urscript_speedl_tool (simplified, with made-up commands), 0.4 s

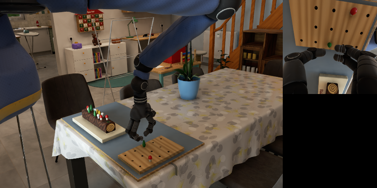R -21 590 1051, 0 100 1, -74 1 -67, 23, tips 0 -23 159, 15 22 160, -15 22 160. Camera 670, -1 34 94, 100 4 0

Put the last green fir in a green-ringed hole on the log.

speedl(in_tool([-0.002, -0.001, 0.034, 0.00, 0.00, 0.00]), a=5)
rq_move(216)
set_thumb([0.000, 0.000, 0.000])
set_index([0.000, 0.000, 0.000])
set_middle([0.000, 0.000, 0.000])
